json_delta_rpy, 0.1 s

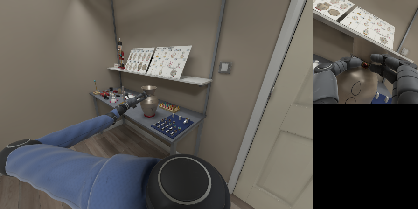R 485 -995 971, -41 -87 27, -79 48 38, 21, tips 0 -23 158, 15 20 160, -15 21 160. Base. Head -72 22. Camera 84 -93 1284, 28 -88 -38, -95 -31 0

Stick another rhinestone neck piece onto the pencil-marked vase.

{"arm": {"position": {"x": 1.3, "y": 1.3, "z": -1.4}}}
